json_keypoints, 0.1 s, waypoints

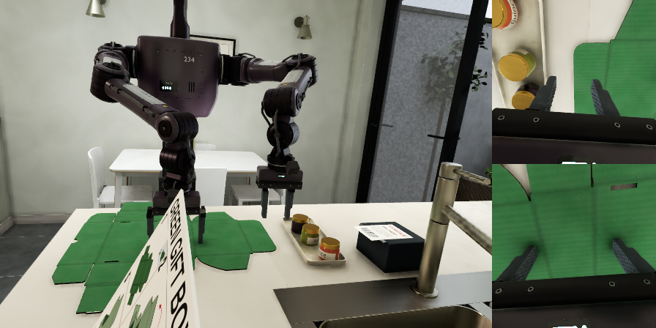R 561 4 15, 0 0 -100, 1 -100 0, 110. L 574 257 86, 0 0 -100, -8 -100 0, 50. Base. Camera 1302 9 388, -95 21 -22, 20 98 7
{"right": {"points": [561.2, 4.4, 134.9, 560.3, 69.3, 14.9, 561.5, -60.6, 14.9]}, "left": {"points": [574.1, 256.9, 206.3, 570.8, 221.9, 86.3, 576.5, 291.8, 86.2]}, "base": [0.0, 0.0, 0.000]}

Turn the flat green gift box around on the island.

{"right": {"points": [562.2, 3.5, 142.5, 561.6, 48.3, 22.4, 562.0, -41.6, 22.5]}, "left": {"points": [538.4, 236.2, 198.8, 536.6, 221.2, 78.8, 539.1, 251.2, 78.8]}, "base": [-0.4, 0.4, 0.000]}
